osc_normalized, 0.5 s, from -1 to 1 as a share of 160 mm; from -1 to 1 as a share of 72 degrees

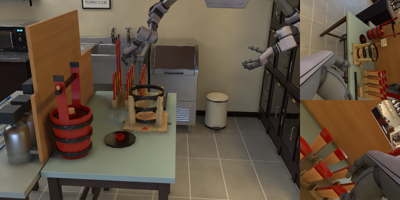R 241 -566 250, -27 0 -96, 34 -94 -10, 32, tips 15 23 125, 23 70 125, 5 71 125, -11 40 66, -27 37 60. L 278 163 363, -30 -95 -8, -72 17 67, 96, tips 15 12 123, 26 -105 124, 5 -106 125, -16 -106 122, -40 -102 103. Base. Camera 2154 190 795, -89 -29 -37, -31 95 0

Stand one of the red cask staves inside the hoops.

[-0.124, -0.055, -0.047, -0.066, -0.014, -0.079, 0.32, 0.000, 0.000, 0.000, 0.000, 0.000, 0.000, 0.000, 0.000, 0.000, 0.000, 0.000, 0.000, 0.000, 0.000, 0.000, 0.000, 0.000, 0.000, 0.000, 0.000, 0.000, -1.00, 0.000, 0.000, 0.000, 0.000, 0.000, 0.000, 0.000, 0.000, 0.000, 0.000, 0.000, 0.000, 0.000, 0.000, 0.000, 0.000, 0.000, 0.000]
